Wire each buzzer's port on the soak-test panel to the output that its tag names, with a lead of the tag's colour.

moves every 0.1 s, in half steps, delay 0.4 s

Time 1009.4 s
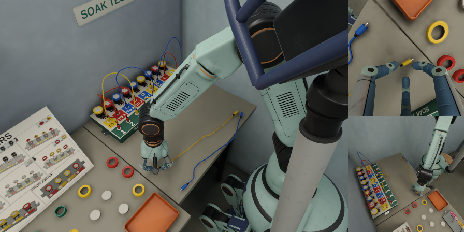C549 R479690348498600499409499541036t500473647i521512647m477513647e539563348

hold
Rt500501500m501500500
hold
hold
Rt500501500
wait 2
Rt500501500
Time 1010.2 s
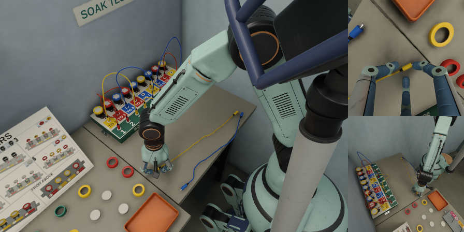C549 R479693347498600499409499541035t500475647i521512647m478513647e537564348

hold
hold
Rt500501500
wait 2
R500508500t500512500m507496501
R500516500
Rm508495501
Rm508495499
Rm510494499
R500502500i499499500m510494498
Rt500501500m510494497
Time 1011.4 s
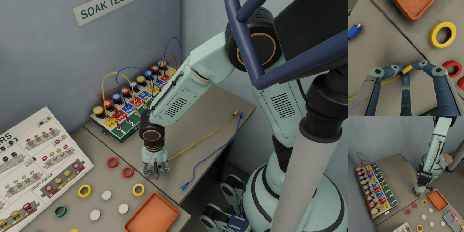C549 R478695347498600499409499541023t500486647i522513647m483510648e536565349

Rt500503499m510494495
Rt500504499i498499500m510495494
Rt500506498m508497495
Rt500507498i497500500m505498496
Rt500508496i496500499m503499496
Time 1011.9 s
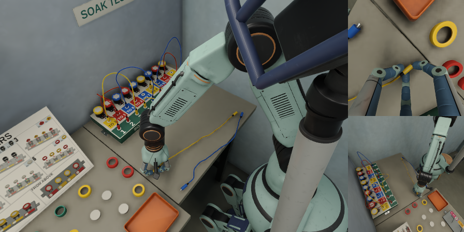C549 R478695347498600499409498541017t500487647i522512647m490505648e536565349

hold
hold
hold
hold
R500502500496500505500
